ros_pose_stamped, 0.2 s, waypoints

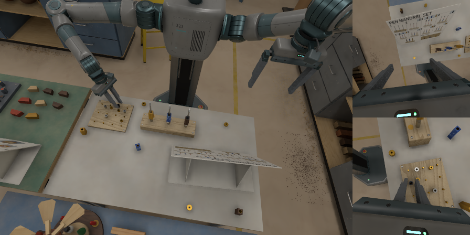R 422 -346 867, 13 37 -92, 94 -34 0, 25. L 524 307 1287, 0 0 -100, 0 -100 0, 128. Base. Camera 996 14 1756, -52 -2 -85, -15 99 7
right_pose: {position: {x: 0.4219, y: -0.3460, z: 0.8666}, orientation: {x: -0.801, y: -0.565, z: -0.163, w: 0.114}}
right_gripper: {position: 0.0255}
left_pose: {position: {x: 0.5237, y: 0.3066, z: 1.2873}, orientation: {x: -1.000, y: 0.000, z: 0.001, w: 0.001}}
left_gripper: {position: 0.1280}
base: {forward: 0.0000, left: 0.0000, turn_left: 0.000}

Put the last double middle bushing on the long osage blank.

right_pose: {position: {x: 0.4219, y: -0.3458, z: 0.8581}, orientation: {x: -0.803, y: -0.562, z: -0.163, w: 0.115}}
left_pose: {position: {x: 0.5237, y: 0.3066, z: 1.2873}, orientation: {x: -1.000, y: 0.000, z: 0.001, w: 0.000}}
base: {forward: -0.0002, left: 0.0000, turn_left: 0.000}
